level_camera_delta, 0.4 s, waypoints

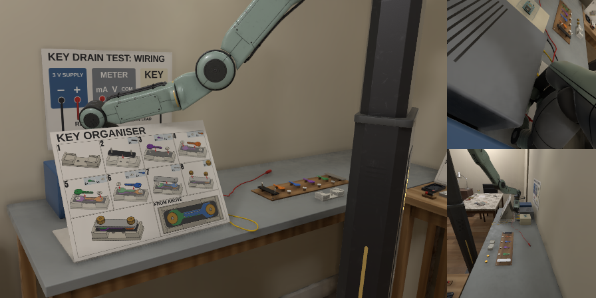R -258 428 1131, -10 99 -14, 87 15 47, 0, tips 21 43 128, 25 66 131, 8 54 76, -13 51 67. Base. Camera 1265, 1 23 97, 100 -3 0

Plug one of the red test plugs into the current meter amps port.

R495502506500500500501t505522487i505477484m500500500r500499501 B500500500
